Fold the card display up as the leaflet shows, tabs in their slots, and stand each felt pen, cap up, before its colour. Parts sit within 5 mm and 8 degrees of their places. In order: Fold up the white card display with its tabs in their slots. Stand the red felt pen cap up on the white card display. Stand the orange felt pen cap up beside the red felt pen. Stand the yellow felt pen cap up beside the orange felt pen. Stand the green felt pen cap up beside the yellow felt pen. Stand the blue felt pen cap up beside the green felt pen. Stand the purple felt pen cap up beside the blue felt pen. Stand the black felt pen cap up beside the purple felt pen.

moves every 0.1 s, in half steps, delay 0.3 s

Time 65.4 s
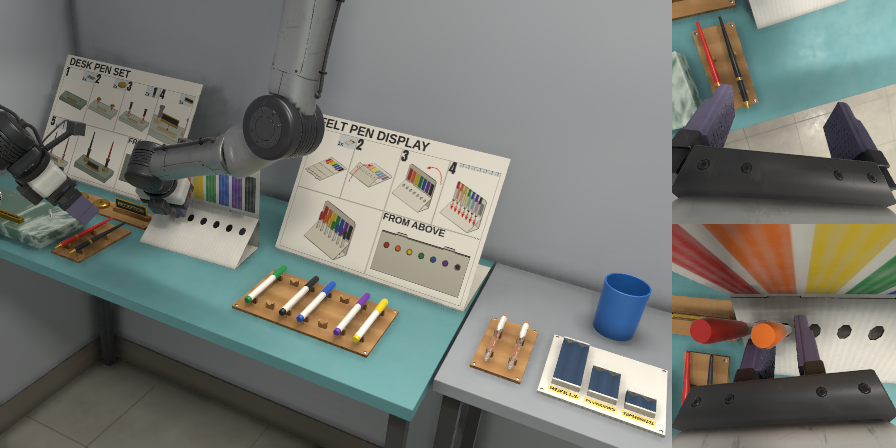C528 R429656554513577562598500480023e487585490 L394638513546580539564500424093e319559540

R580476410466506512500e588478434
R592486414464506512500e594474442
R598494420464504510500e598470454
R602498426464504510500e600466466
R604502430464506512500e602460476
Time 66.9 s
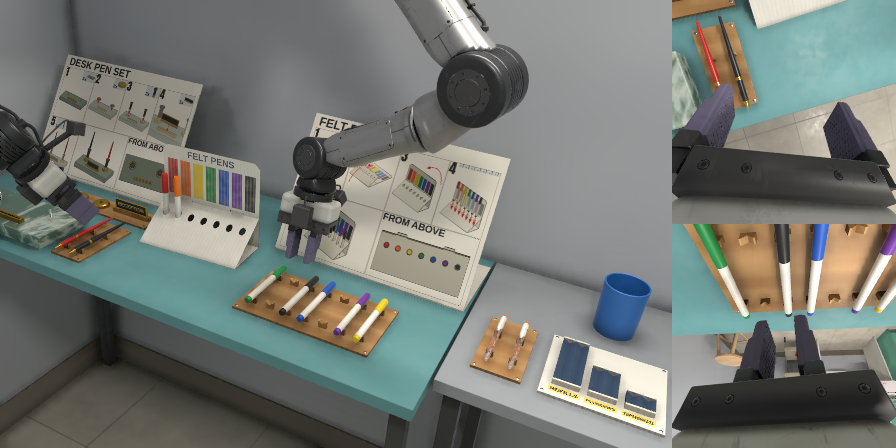C528 R499648494485595474593505464023e556556466 L394638513546580539564500423093e319559541

R588530458454506514500
R564536472456506514500
R540538484460506514500
R516526494474504510500
hold
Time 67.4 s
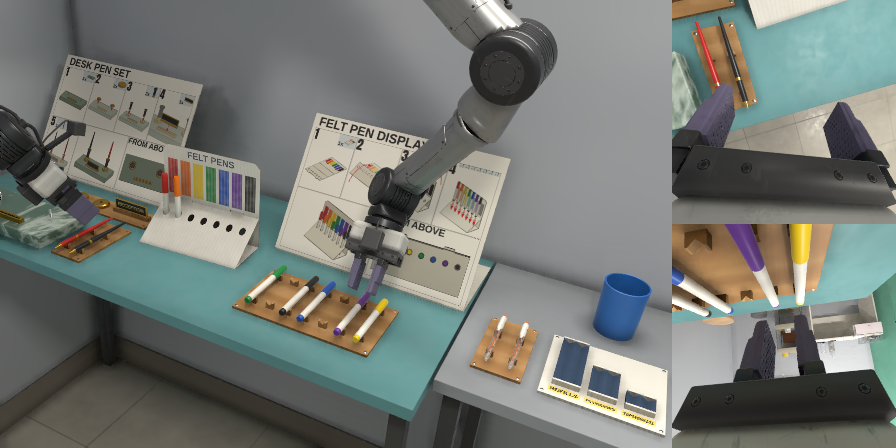C528 R526654480472576441591501458023e568549475 L394638513546580539564500424093e319559540

hold
hold
hold
hold
hold
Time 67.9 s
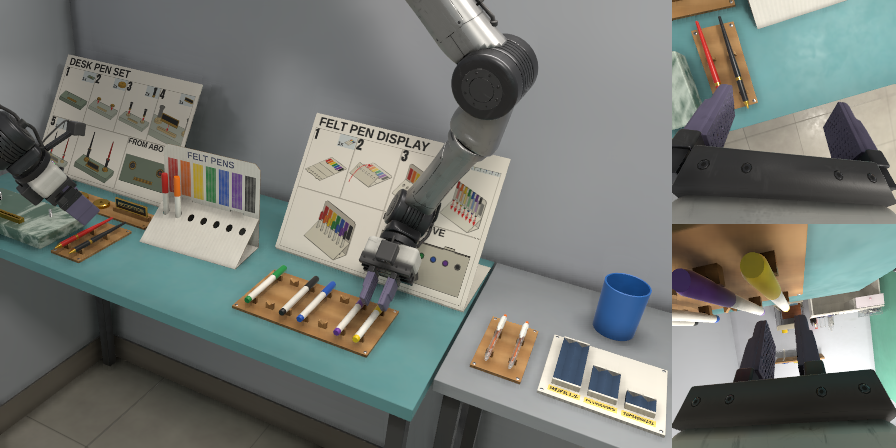C528 R529659479466564431590500456023e564556480 L394638513546580539564500424093e319559540

R498500500
hold
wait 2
R500516500
R500534500
R498538500
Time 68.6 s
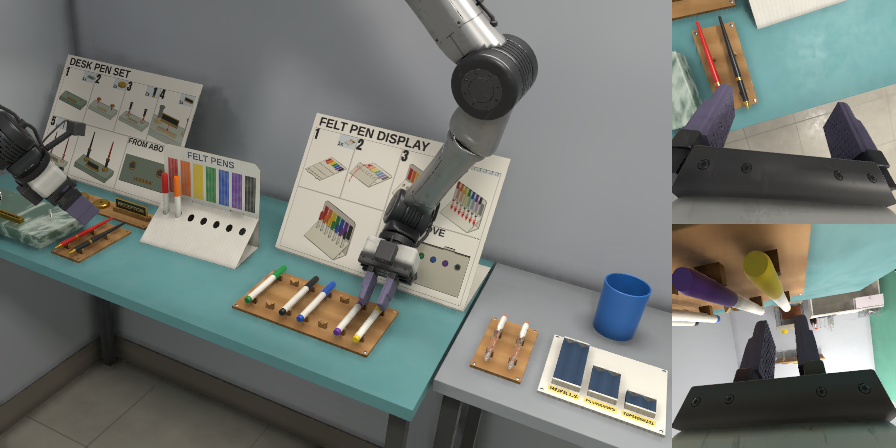C528 R529659479466564431590500456023e563556480 L394638513546580539564500424093e319559540

R500532502
R502520500
hold
hold
hold
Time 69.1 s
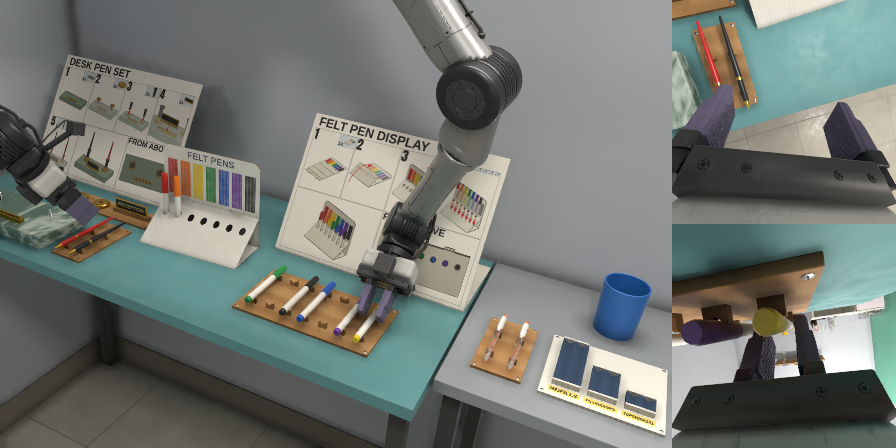C528 R529666479466564431590500456023e559561481 L394638513546580539564500424093e319559540

hold
R500500500500500500477
hold
hold
hold
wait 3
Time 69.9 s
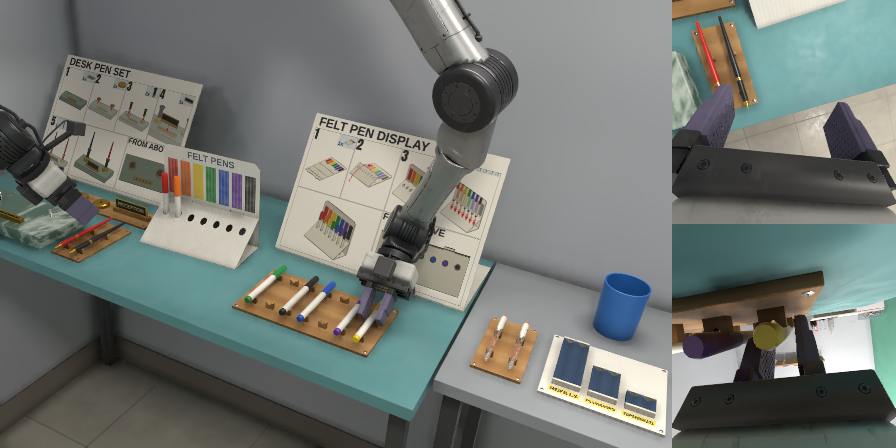C528 R529667479466564431590500456020e558562482 L394638513546580539564500424093e319559540

hold
R498498500
R500486500
R496472502502500500500
R480452512518496494500
R454436526534494488500
R426436540542496486500
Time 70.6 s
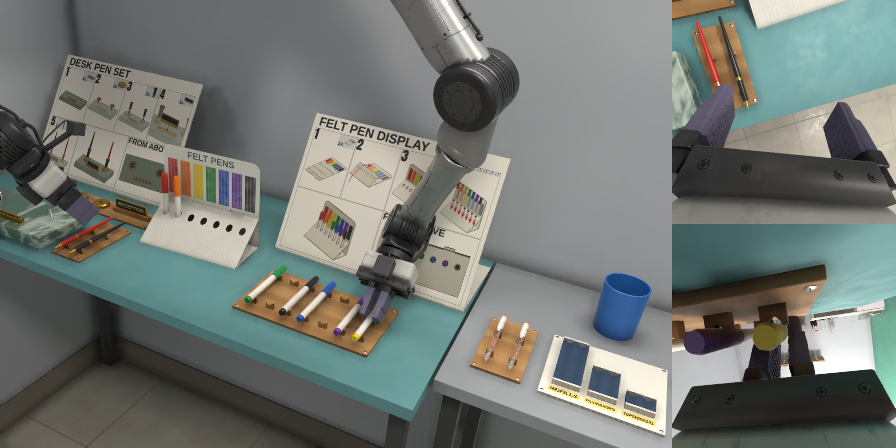C528 R529666479466564431590500456012e559561481 L394638513546580539564500424093e319559540

R406446550542496488500
R396458556542496488500
R392466556540496488500
R392470556540494488500
R392472558540494486500
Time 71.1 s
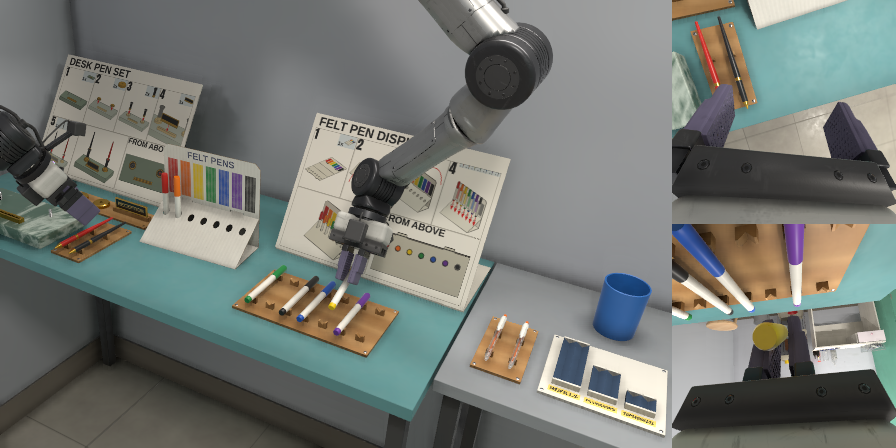C528 R515651487477584451592503460012e566551474 L394638513546580539564500424093e319559541

R394476562540496486500
R396478568540496486500
R398480572542494486500
R400480576542494488500
R402484580542494488500e406552518
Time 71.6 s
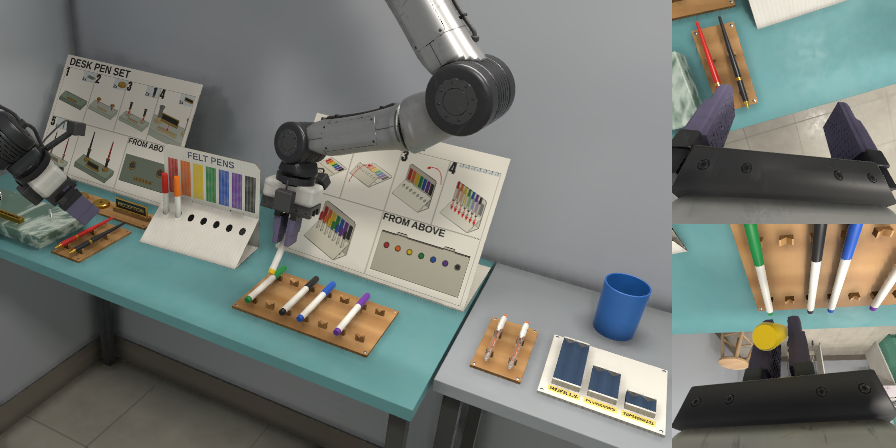C528 R486643503489598485594505466012e551562468 L394638513546580539564500424093e319559541

R406488586542494486500e406548530
R410492592542494486500e404544536
R412494592540494486500e408538542
R416500592540494486500e412532550
R424506586540494488500e420524552
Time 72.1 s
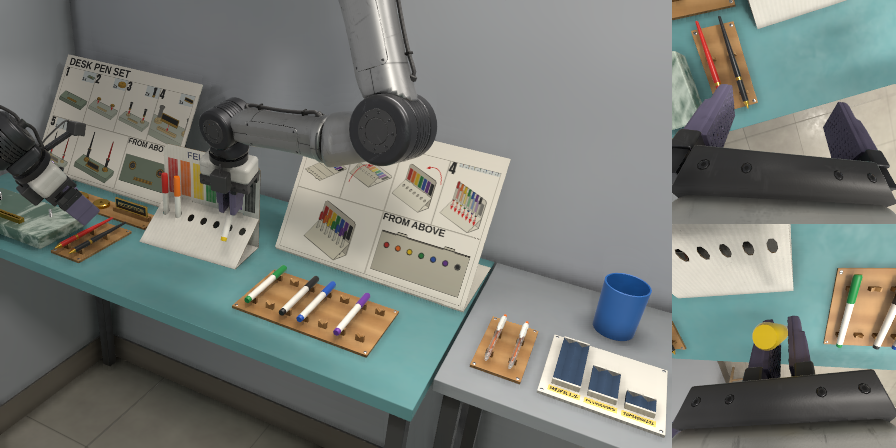C528 R459638525502597523596505473012e525576470 L394638513546580539564500424093e319559540

R440518570536496490500e438518546
R460526552530496492500
R480520526518496494500
R496508508
hold
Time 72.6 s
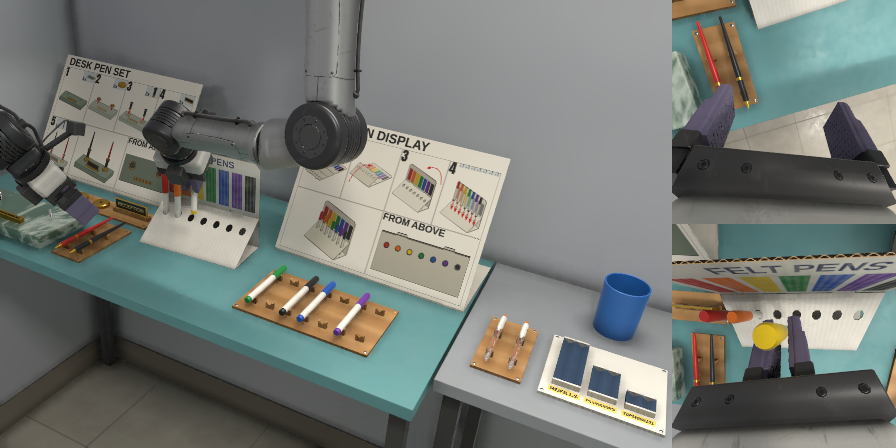C528 R438639548512582556598501478012e503584483 L394638513546580539564500424093e319559540

hold
hold
hold
hold
R502502498
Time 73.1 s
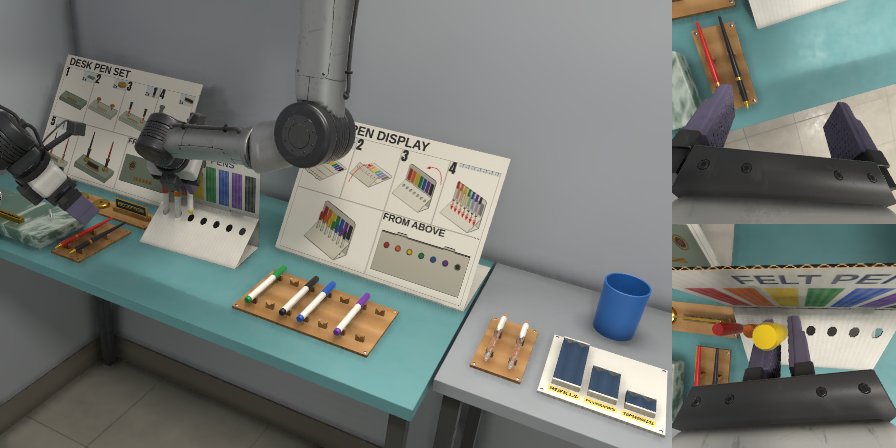C528 R436641552513577563598500480012e500585486 L394638513546580539564500424093e319559540

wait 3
R500504502
R500510502
R500518502
R500524500
R500534500
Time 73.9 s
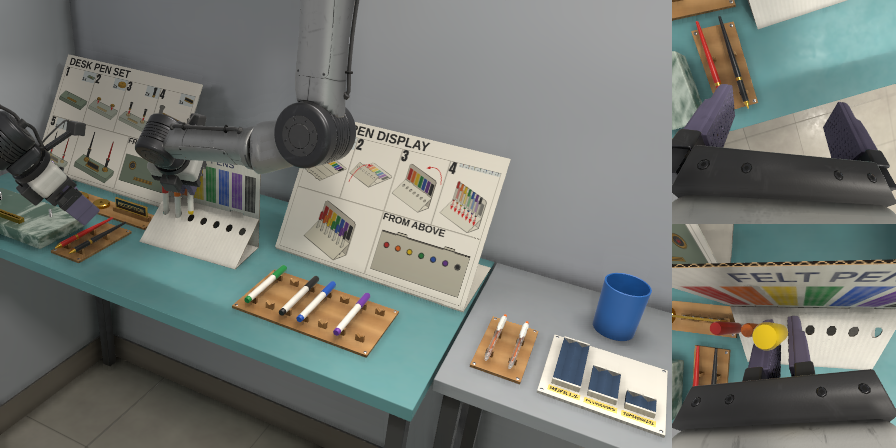C528 R436642552513577563598500480012e500585486 L394638513546580539564500424093e319559541

R500542500
R500542500
R500538500
R500528500
R500518500
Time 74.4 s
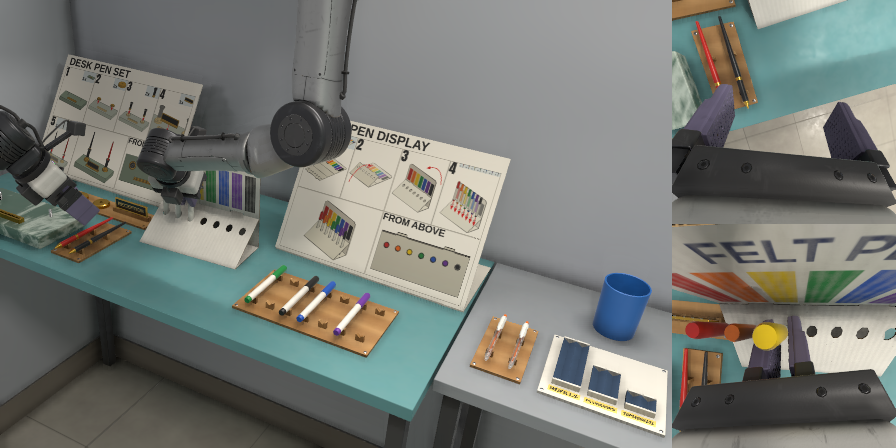C528 R436650552513577563598500480012e498585488 L394638513546580539564500424093e319559541

hold
hold
R502502498500500500511
hold
hold
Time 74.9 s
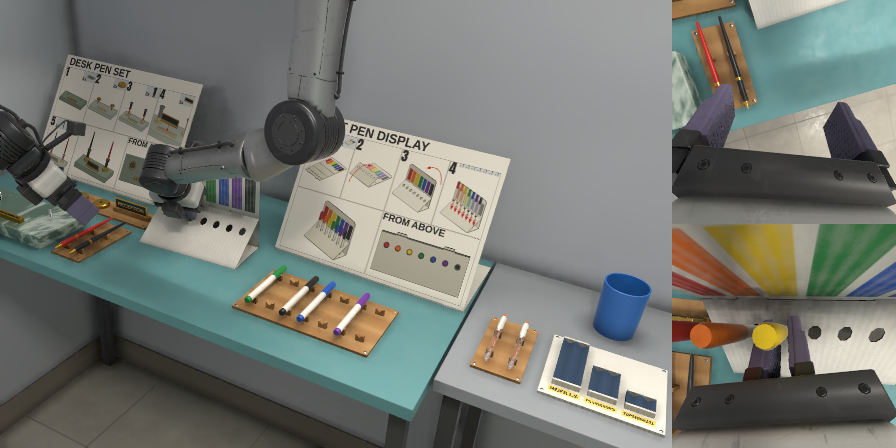C528 R436656552513577563598500480012e496585490 L394638513546580539564500424093e319559541

hold
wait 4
R500496496498500500500
R498476470490502504500e516496480
R502456436480504506500e528490454
R516452412468504510500e542486438
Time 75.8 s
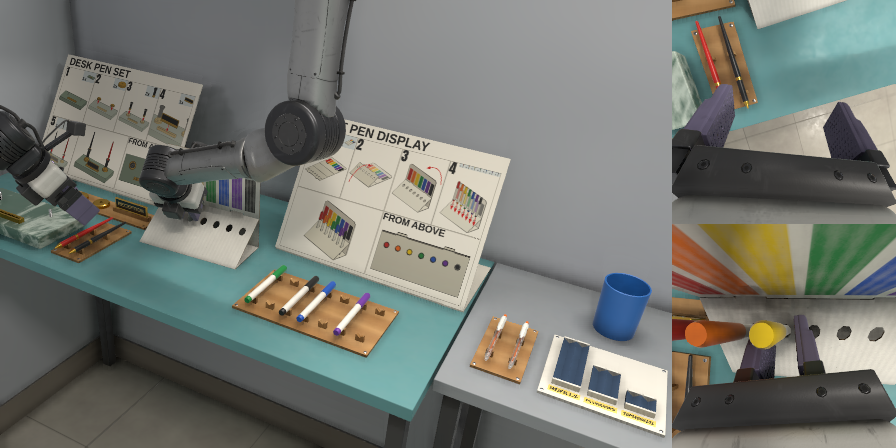C528 R436656552513577563598500480023e496585490 L394638513546580539564500424093e319559541

R530462406458506514500e552482436
R546476416454506514500e558480448
R554488426452506516500e560480462
R560498434452506516500e564482476
R562504440452506516500e564484486
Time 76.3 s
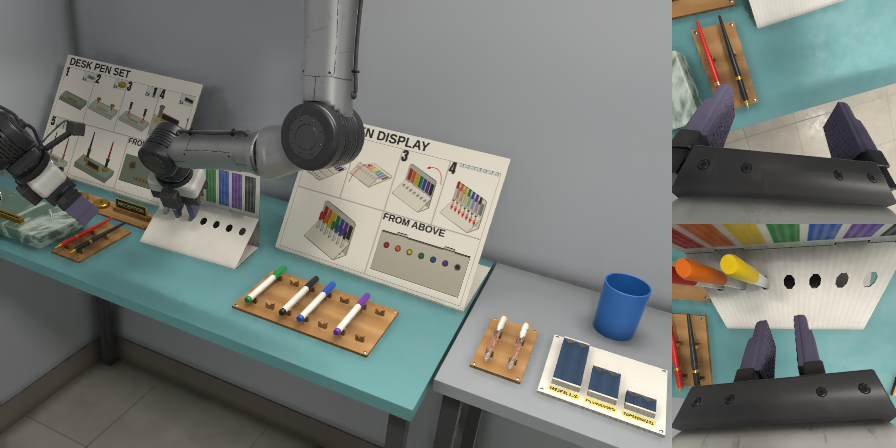C528 R439647535508590544597503476023e504582478 L394638513546580539564500423093e319559541

R566506448452506514500e564484494
R568508452452506516500e564482500
R570510456452506516500e562482506
R568512458452506516500e558484512
R564514462452506514500
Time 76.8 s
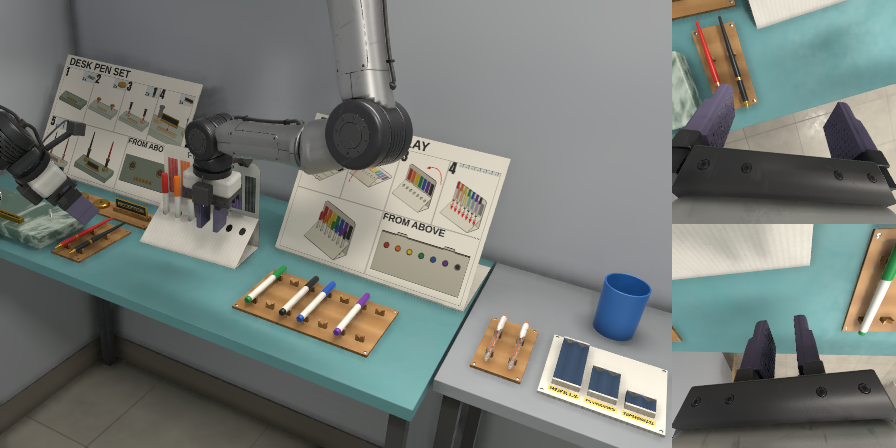C528 R455646517495600501595505469023e521578471 L394638513546580539564500423093e319559541

R562518468452506514500
R554524472452508516500
R546530478452508516500
R534538486454506516500
R522540496458506514500
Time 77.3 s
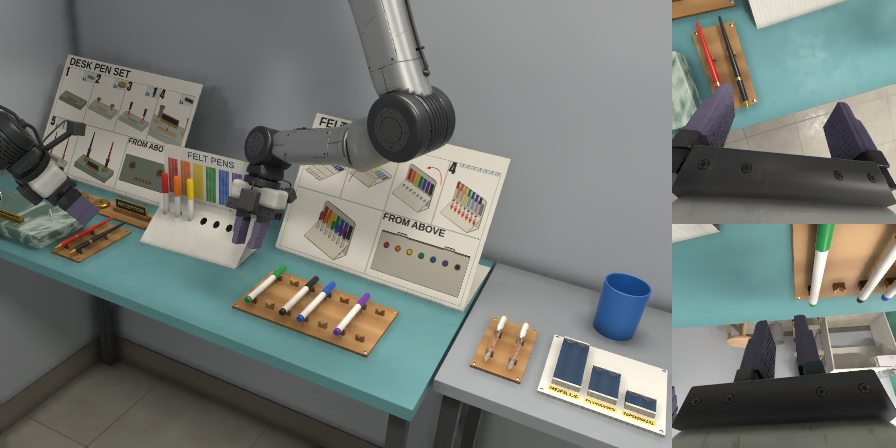C528 R472650506480589459592504462023e536574474 L394638513546580539564500424093e319559541

R510526500474504508500
hold
hold
hold
hold
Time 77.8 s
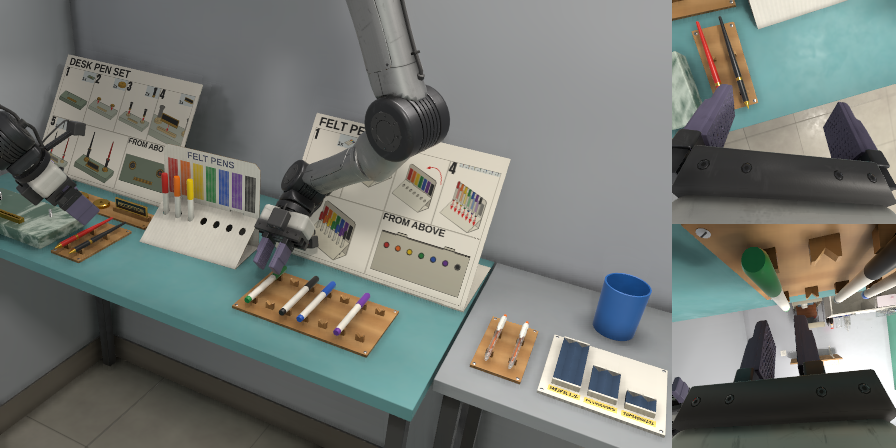C528 R480658503466564432590500456023e534577484 L394638513546580539564500424093e319559540

hold
R500518500
R500534500
R498538500
R500532500
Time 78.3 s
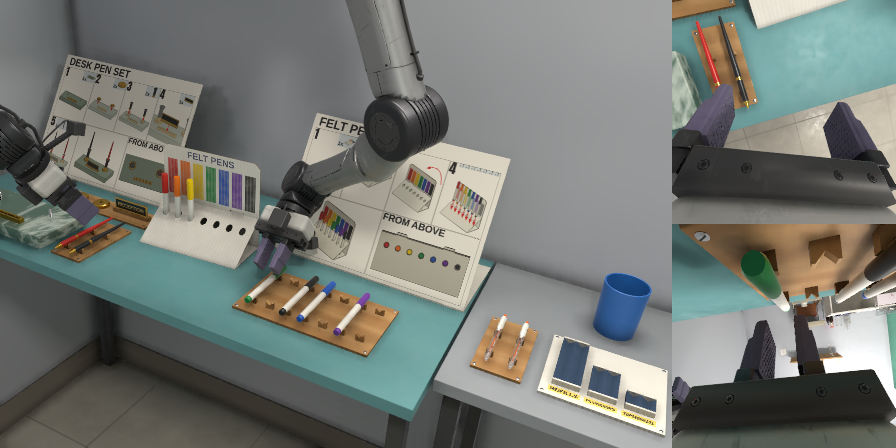C528 R481659503466564431590500456023e534577484 L394638513546580539564500424093e319559541

R500520500
R500506502500500500500
R500500500
hold
R500500498500500500477
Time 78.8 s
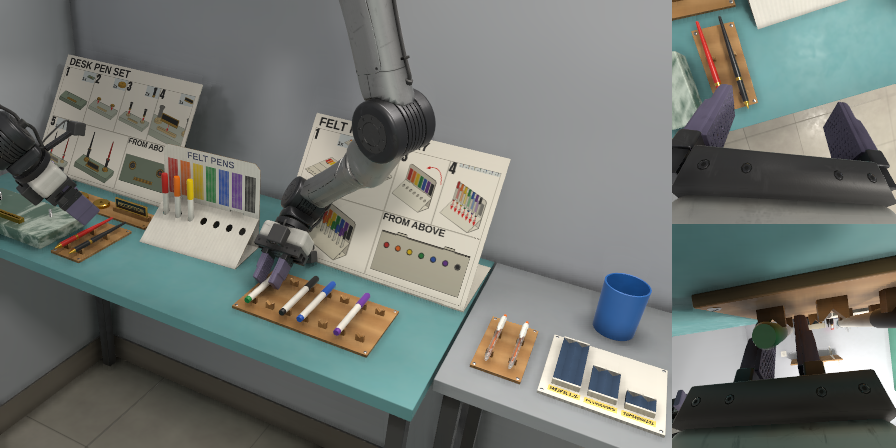C528 R481667503466564431590500456023e530579487 L394638513546580539564500424093e319559541

hold
R500500500
hold
hold
hold
R500498500
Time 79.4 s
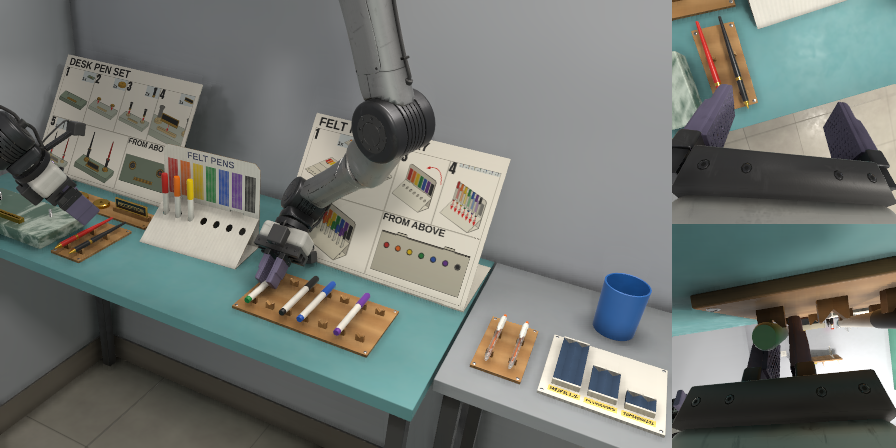C528 R481667503466564431590500456013e530579487 L394638513546580539564500424093e319559541

R500486500
R500470502502498500500
R490450508518496494500
R478436516534496488500
R466438520542496486500
R456448528544494486500
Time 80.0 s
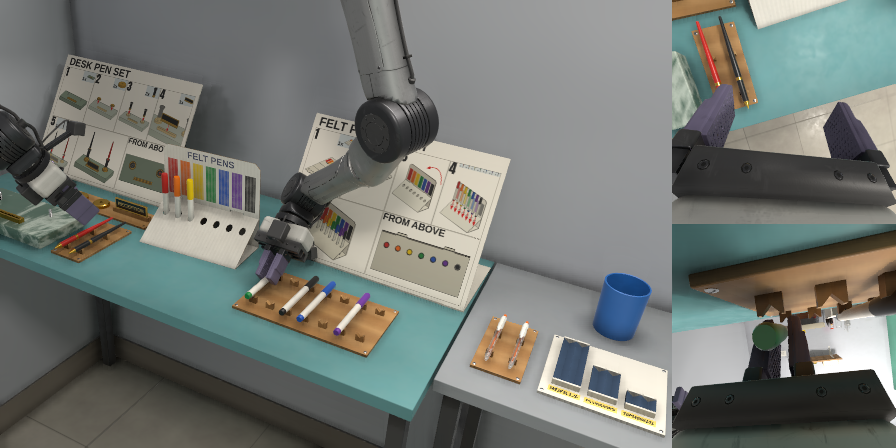C528 R481663503467565432590500456012e532579486 L394638513546580539564500424093e319559541

R448456534544494486500
R444460536546494486500
R446466536546494486500
R446470538546494486500
R448474544546494484500
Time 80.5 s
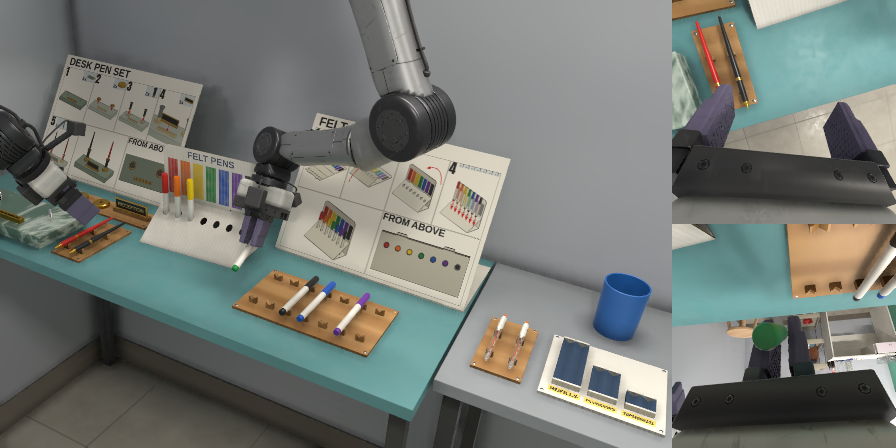C528 R471649510479589459592504462012e535575477 L394638513546580539564500424093e319559541

R452476548546494484500
R454478554546494486500
R458480558546494486500
R460486564546494486500e460516522
R464490570546494484500e462516528
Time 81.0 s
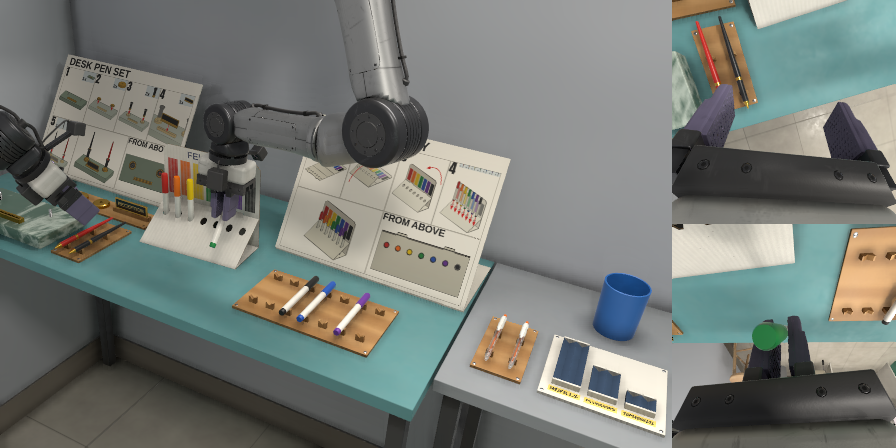C528 R457640521495600499595505469012e525578474 L394638513546580539564500424093e319559541

R468496572546494484500e462516530
R468504568546494486500e464514530
R476518558542494486500e468512530
R484528548536496488500
R492520526522496494500
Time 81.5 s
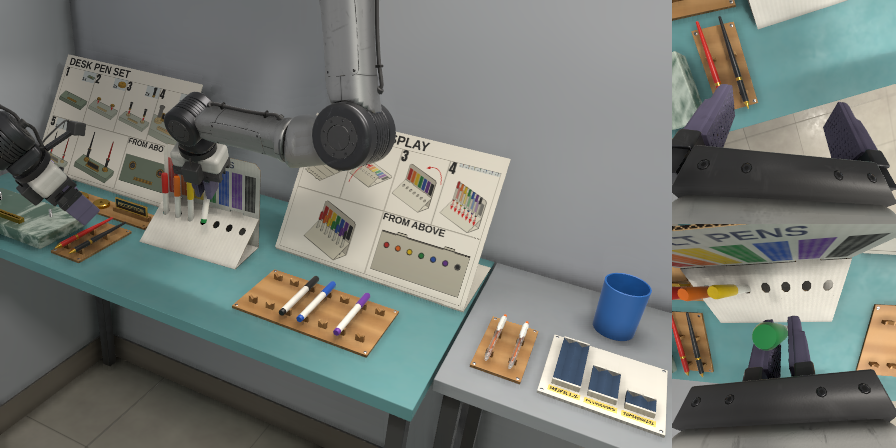C528 R447637539507591541597503476012e514582480 L394638513546580539564500424093e319559540

hold
hold
R500502500
hold
hold
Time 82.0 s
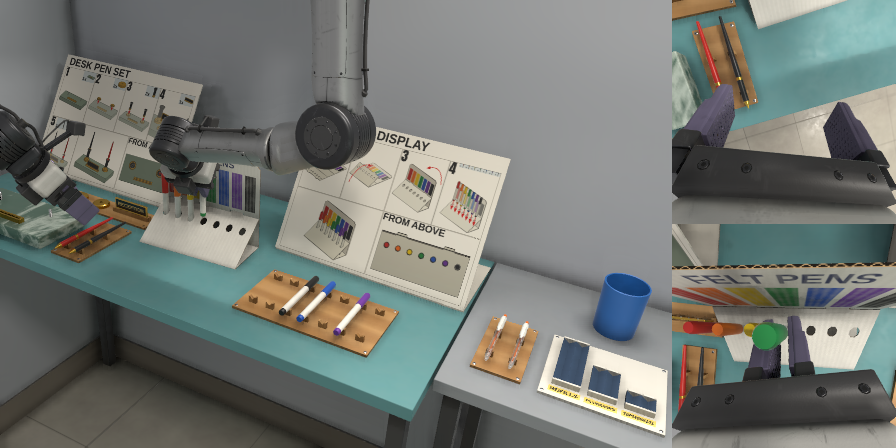C528 R443641549513577563598500480012e508584485 L394638513546580539564500424093e319559540

R502506500
R502512500
R500518500
R500524500
R500534500
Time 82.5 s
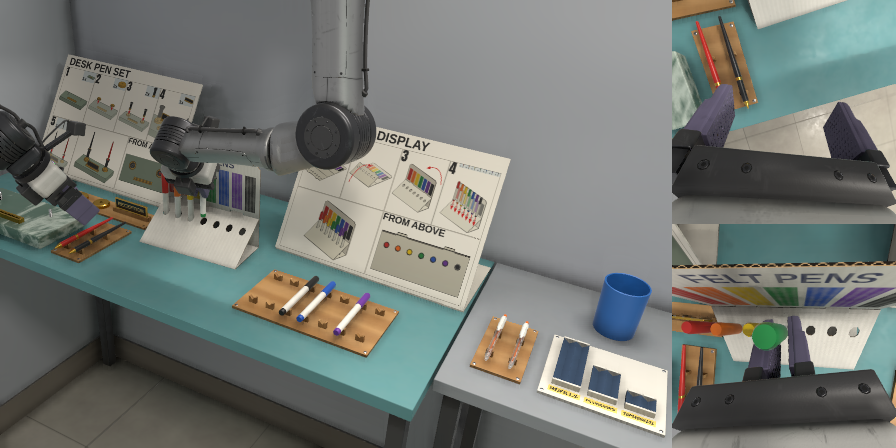C528 R443642549512577563598500480012e508584485 L394638513546580539564500424093e319559540

R500542500
R500542500
R500538500
R500528500
R500518500
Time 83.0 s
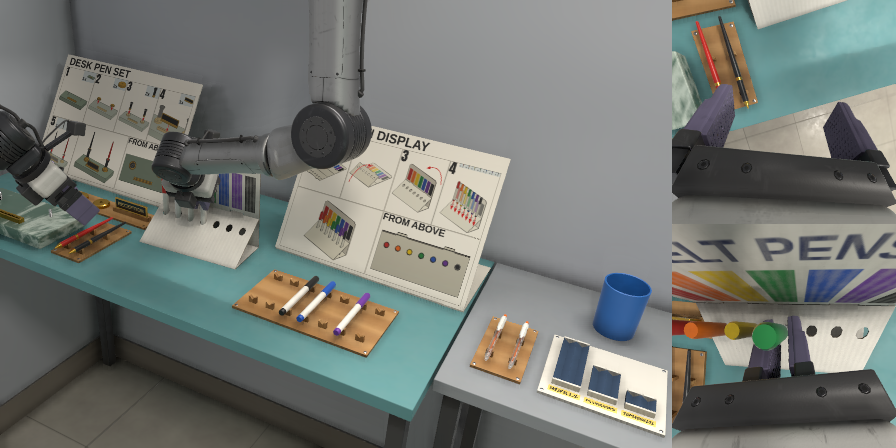C528 R443650549513577563598500480012e506584487 L394638513546580539564500424093e319559540

R500508500
hold
hold
R500502500500500500511
hold
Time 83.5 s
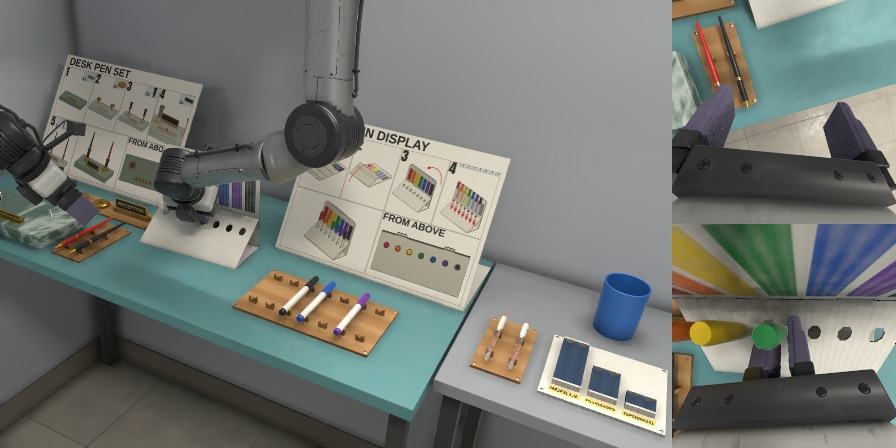C528 R443656549513577563598500480012e504585488 L394638513546580539564500424093e319559540

hold
hold
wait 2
R500486482496502502500e512498492
R502464450486502504500e526492468
R516454420474504508500e544484446
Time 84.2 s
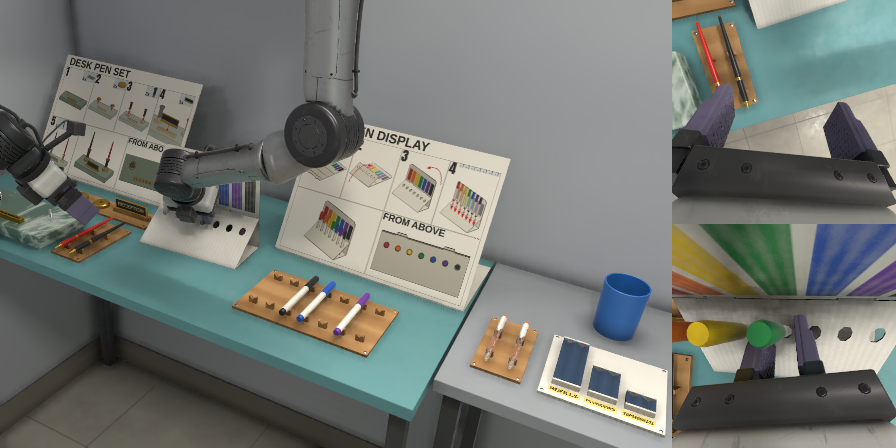C528 R443657549513577563598500480023e504585488 L394638513546580539564500424093e319559540

R538458402464506512500e562476438
R560468402456506514500
R572482410452506516500
R580494420452506516500
R586502428452506516500e592464488
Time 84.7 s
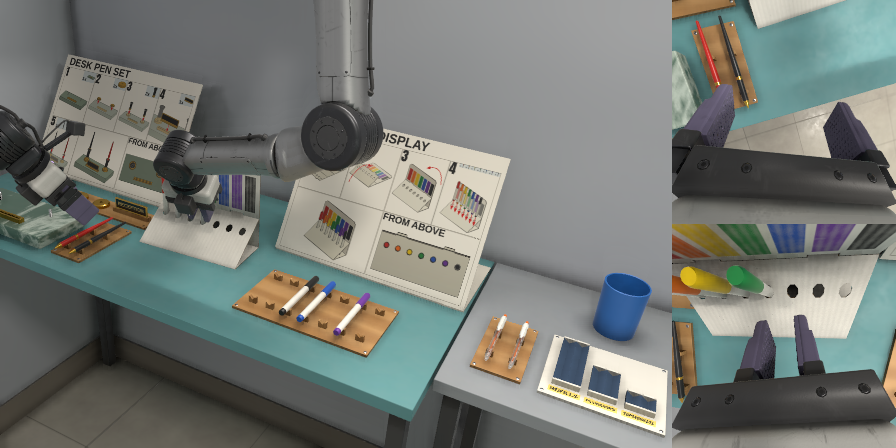C528 R446648534509587548597502477023e512582479 L394638513546580539564500423093e319559541

R590504432452506516500e596462502
R594506438452506514500
R594510440452506514500
R594512444450506516500
R592514448450506516500
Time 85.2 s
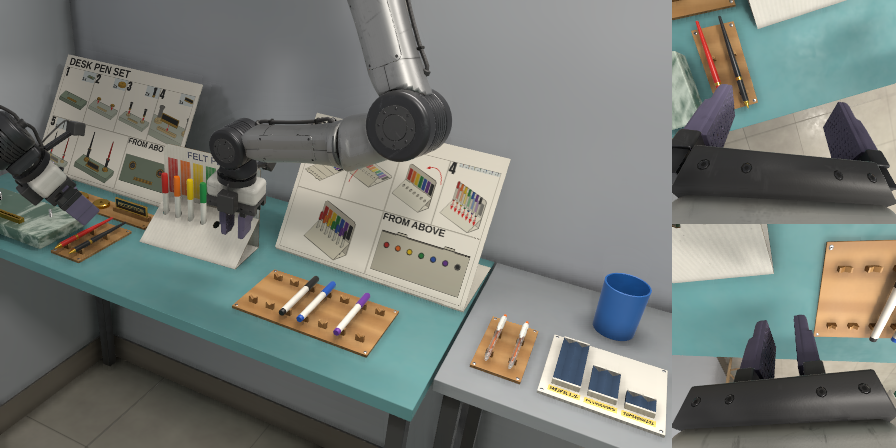C528 R468646512496600506595506470023e536572471 L394638513546580539564500423093e319559541

R588516454452506516500
R578522458452506516500
R568528464452506516500
R554534476452506514500
R538542486454506514500
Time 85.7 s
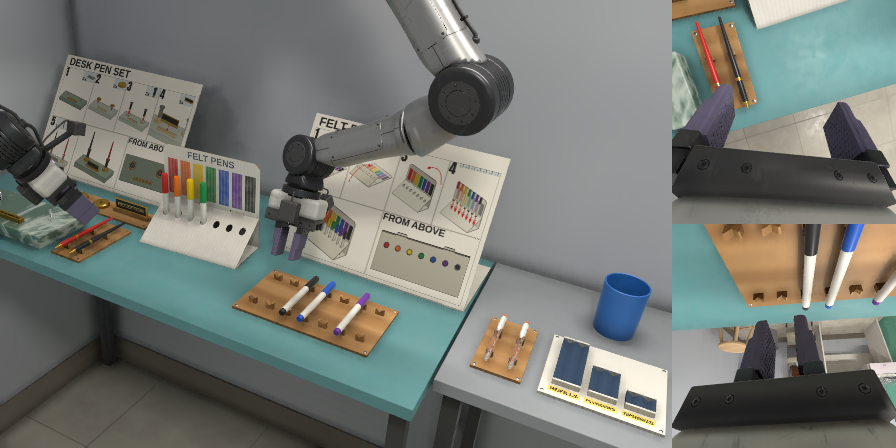C528 R492649497481591463593504463023e556561476 L394638513546580539564500424093e319559541

R520536496464506512500
hold
R502502498
R502500498
R500500500500500500500
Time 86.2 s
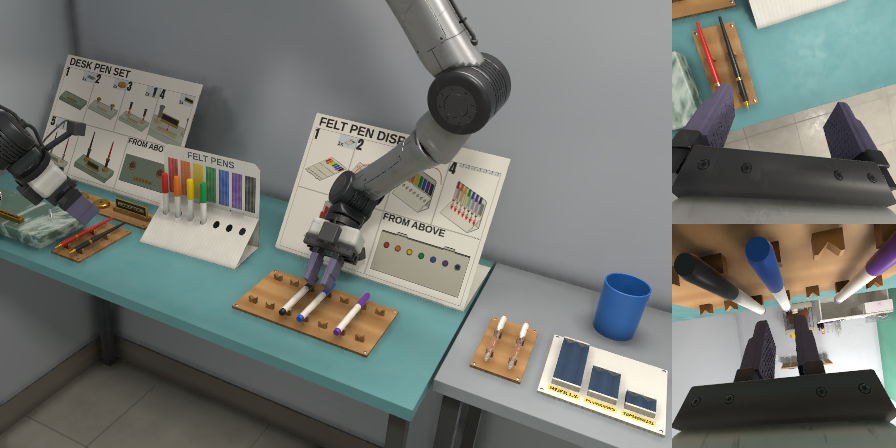C528 R505658491467566432590501456023e556565485 L394638513546580539564500424093e319559540

hold
R500500500
R500510500
R500526500
R500536500
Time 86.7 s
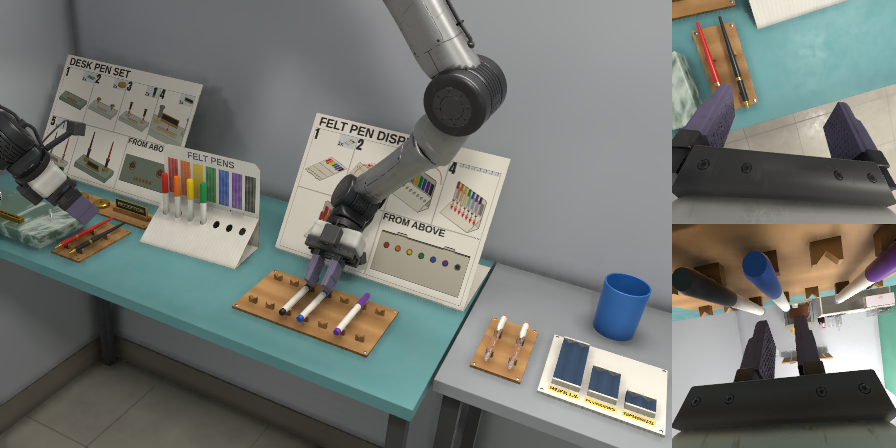C528 R505659491466564431590500456023e555565485 L394638513546580539564500424093e319559541

R500536500
R500526500
R500512500
hold
hold
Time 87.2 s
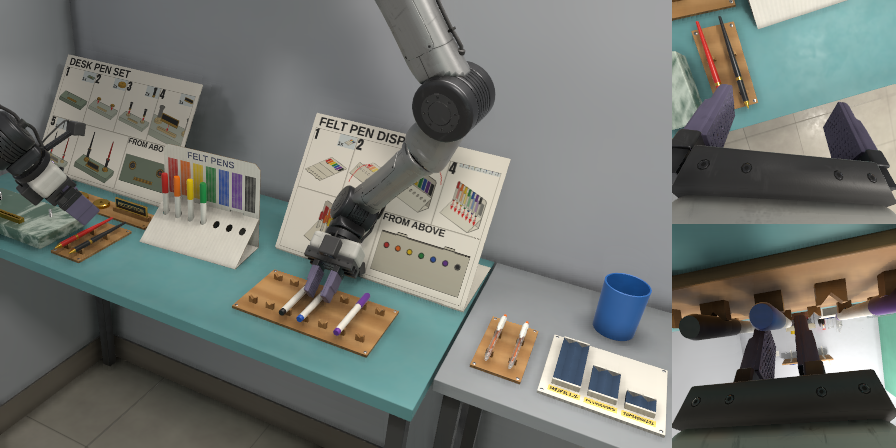C528 R505665491466564431590500456023e551569487 L394638513546580539564500424093e319559541

hold
R500500500500500500477
hold
hold
hold
hold
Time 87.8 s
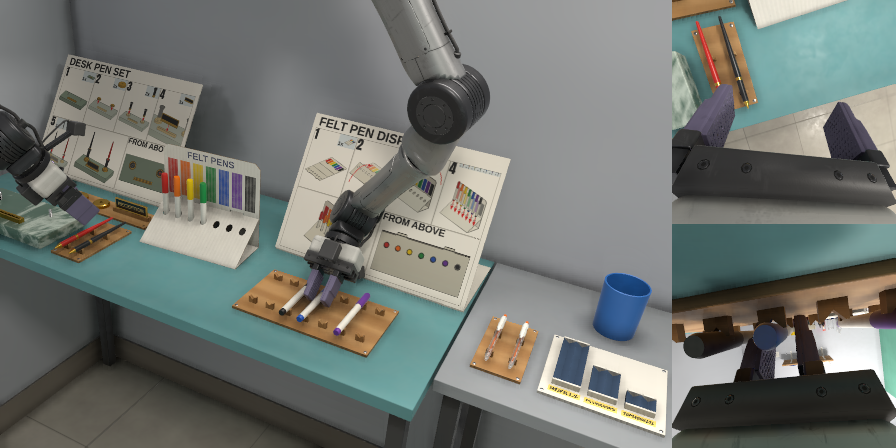C528 R505667491466564431590500456023e550569488 L394638513546580539564500424093e319559541

hold
R500492500
R500480500
R494462504508498496500
R478442514526496492500
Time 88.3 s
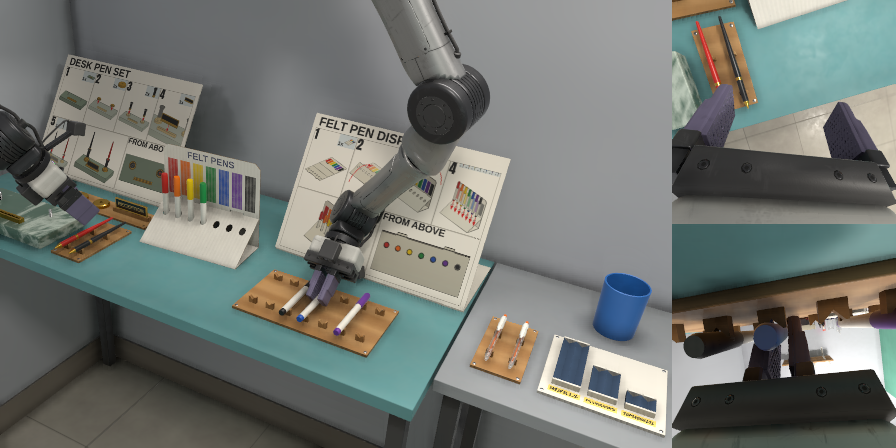C528 R505667491466564431590500456012e550569488 L394638513546580539564500424093e319559541

R460434524540496488500
R446440532544496486500
R434450540544494486500
R426458544546494486500
R424464546546494486500
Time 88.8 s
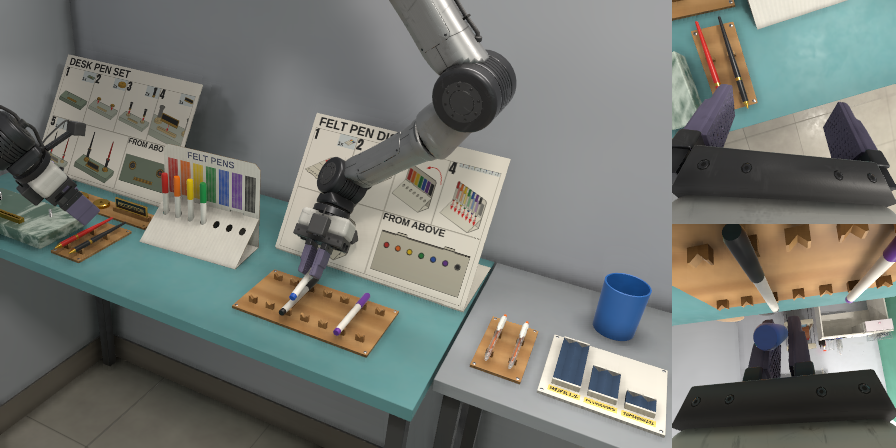C528 R499653495473580446591502459012e558562482 L394638513546580539564500423093e319559541

R424468548546494484500
R426472552546494484500e446534488
R428476556546494486500
R432478564546494486500
R436480568546494484500
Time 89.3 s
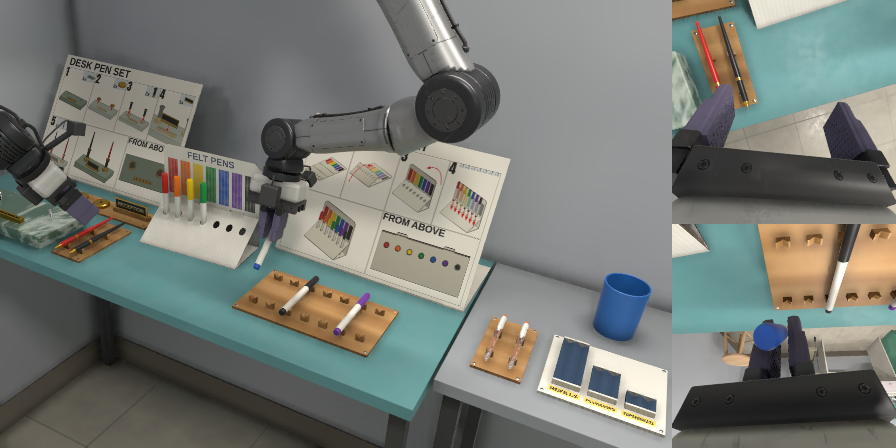C528 R480643507488598483594505466012e551565476 L394638513546580539564500424093e319559541

R438484572546494484500
R442488578546494484500e434534520
R446494582548494484500e438532530
R450500582546494486500
R456510574544494486500
